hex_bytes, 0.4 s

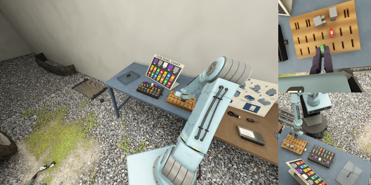R 397 606 573, 29 82 49, 86 0 -50, 7. Base. Head -12 43. Camera 713, 0 68 73, 100 0 0

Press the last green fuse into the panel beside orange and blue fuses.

8043627FF800800800FFF800800800800800
